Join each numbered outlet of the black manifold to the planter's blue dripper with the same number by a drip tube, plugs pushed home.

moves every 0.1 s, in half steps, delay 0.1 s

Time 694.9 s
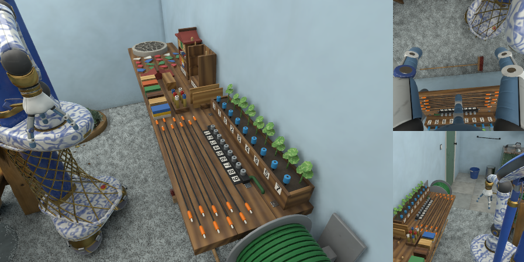C537 R363625420500600501530500595142t500418647i571541647m429541647e319539483

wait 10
R500494500t500506500i495497500m505497500
R500490500t500512500i490494500m510494500
Ri490494500m510494500
Rt500509499i491495499m509495499
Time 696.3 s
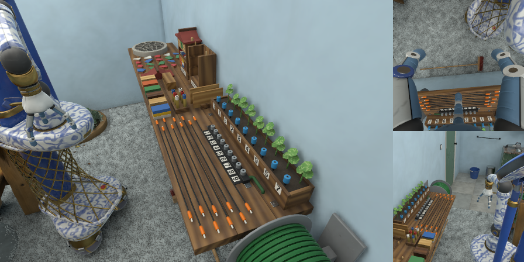C537 R363624420500600501530500595131t500427647i564537647m436537647e319539483

Rt500506500i491495500m509495500
Rt500505500i490495500m510495500
Rt500506500i490494500m510494500
Rt500507500i490494500m510494500 B502498502
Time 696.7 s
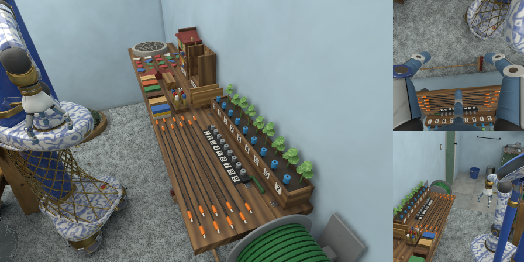C537 R363624420500600501530500595108t500435647i553531647m447531647e318539483

Rt500508500i490494500m510494500 B506492507
Rt500508500i490494500m510494500 B512485514
Rt500508500i490494496m510494496 B518478520
Rt500508500i490494492m510494492 B523473526
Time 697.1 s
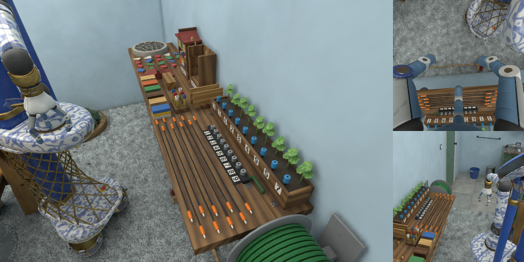C537 R367624416500600500527500596084t500444647i541524647m459524647e320539480

Rt500509500i490494488m510494488 B528467531
Rt500509498i490494489m510494489 B532462536
Rt500512493i490494493m510494493 B536457541
Rt500512489i490495497m510495497 B540454545
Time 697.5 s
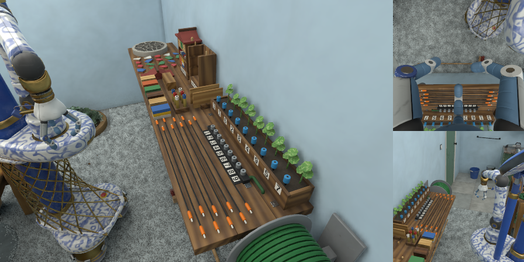C537 R382624406500600500518500598057t500455646i528516634m472516634e328539466

Rt500512488i494497499m506497499 B543451548
Rt500511492i495497500m505497500 B545448550
Rt500508496i496497500m504497500 B547446552
Rt500507499i497498500m503498500 B548445553
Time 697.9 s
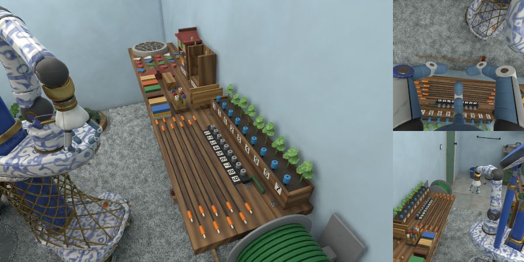C537 R405624394500600500504500600034t500470633i520512633m480512633e343539446

Rt500505500 B548445553
Rt500505500 B548446552
Rt500503499i499499499m501499499 B546448550
Rt500505497i494496496m506496496 B544450549
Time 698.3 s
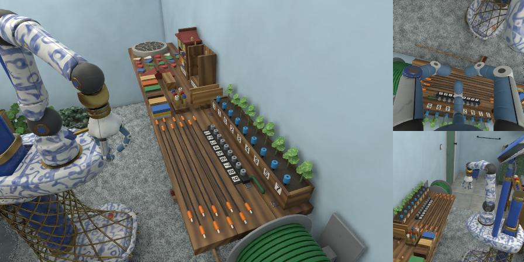C537 R433624384500600500488499599026t500477633i518510633m482510633e364539426

Rt500503500i499500500m501500500 B541452546
Rt500504499i495497498m505497498 B538455542
Rt500500502i503502502m497502502 B534460538
B529465533
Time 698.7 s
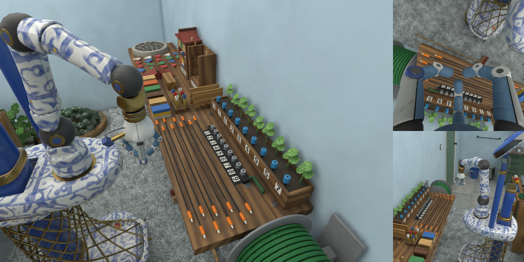C537 R457624379499600500476499597018t500481631i514508631m486508631e384539411

B524471528
B519477522
B515483516
B509489510
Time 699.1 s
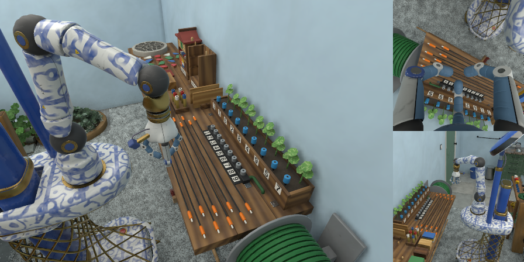C537 R472624378499600500468499595023t500480633i517510632m483510632e397539404

hold
hold
hold
hold
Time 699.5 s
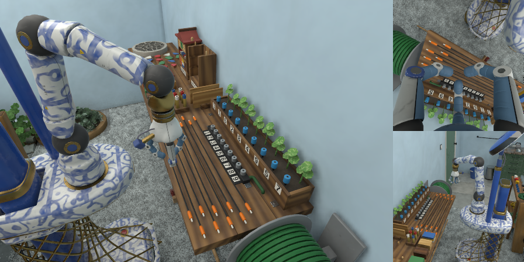C537 R474624378500600500467500594024t500480633i517510632m483510632e400539402

R503500499499502497500
R511504501496512489500
R521510501493522481500
R529512500491526478500
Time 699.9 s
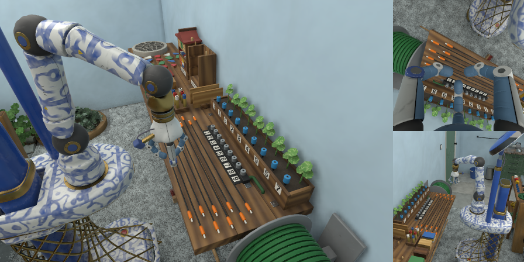C537 R475625378504600498472503596024t500480633i517510632m483510632e399539402

R529512500490528475500
R529512500490528475500
R529512500489528477500
R532514502489528477500
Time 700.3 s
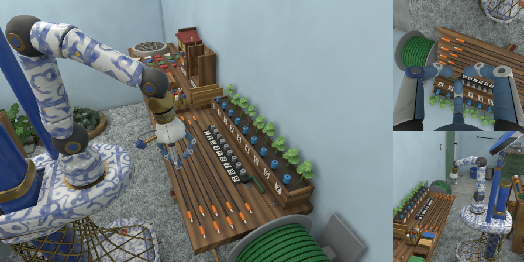C537 R482627378520597489494513599024t500480633i517510632m483510632e395539400

R533514500487530476500
R533514500489530477500
R535514501489530477500
R537516502490530480500
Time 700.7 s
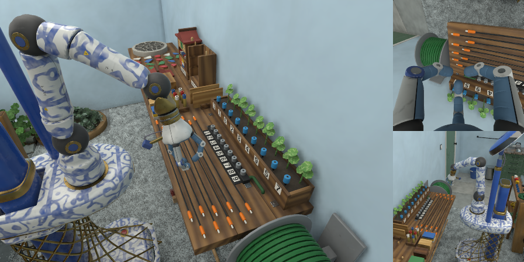C537 R489630378531592475518520596024t500480633i517510632m483510632e396539402

R539518501490532480500
R544518501492532479500
R548520501494532480500
R553522501498534481500
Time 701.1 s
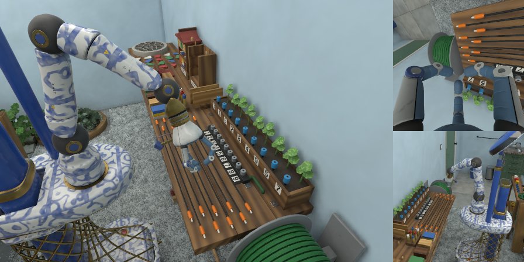C537 R498634377537585461542522588024t500480633i517510632m483510632e404540407

R559526502502534483500
R566528501507534486500
R572530499512532488500
R576532499520530492500
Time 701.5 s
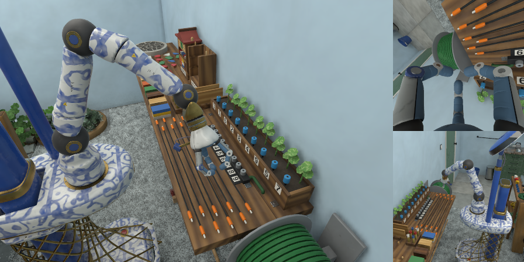C537 R511640377535582454565514575024t500480633i517510632m483510632e419545417

R576534499525528494500
R573536500529526499500
R569536500531524504500
R563538499530522508500
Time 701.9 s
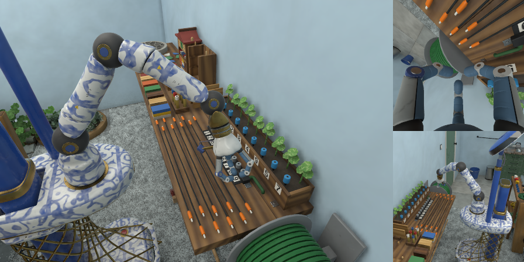C537 R527647377527589463580501561024t500480633i517510632m483510632e436555417

R555542500528522511500
R547546500529520514500
R538550500529520514500
R528552498529522514500
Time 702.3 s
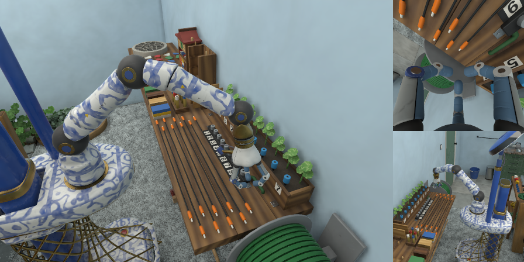C537 R538657378514597478589498546024t500480633i517510632m483510632e452568409

R521554499526520515500
R512556497521516512500
R507556499514510507500
R502546501
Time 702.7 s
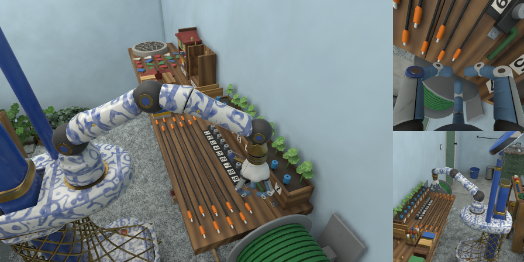C537 R541668378502600493594501533024t500480633i517510632m483510632e463583401

R500534500
R500518500
R501506498
hold
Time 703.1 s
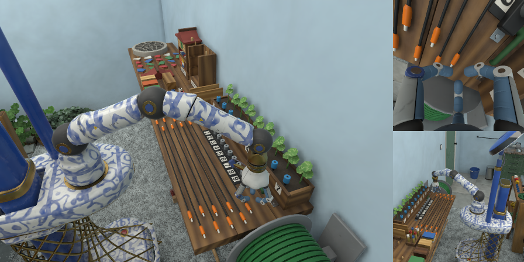C537 R541675378502600495594500533024t500480633i517510632m483510632e465588399

hold
hold
hold
R494516504499500502500
R490534506500500504500
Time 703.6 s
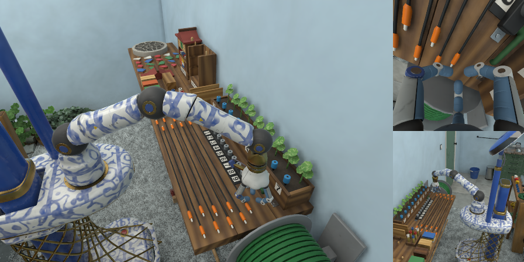C537 R541675378502600495594500533024t500480633i517510632m483510632e465588399

R490548506499500506500
R494548504
R495540502499500502500
R497528501
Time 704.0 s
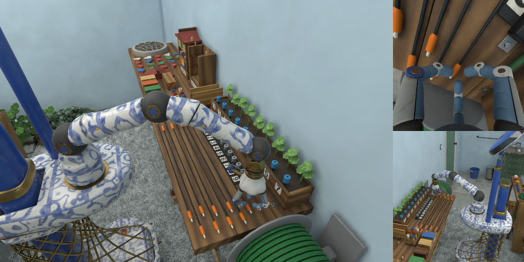C537 R539684379498600494594503533024t500480633i517510632m483510632e467591400

R499516502
hold
hold
hold
hold
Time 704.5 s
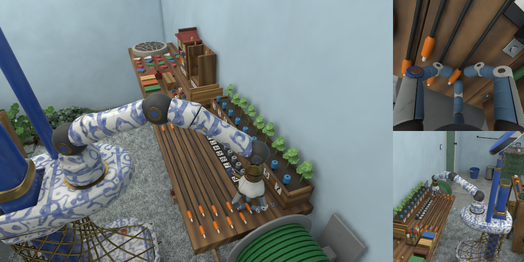C537 R539687379498600494594504533024t500480633i517510632m483510632e467593400

hold
R501500498
R502502496
hold
R498502499t500504500i498499500m502499500
Rt500506500i496498500m504498500
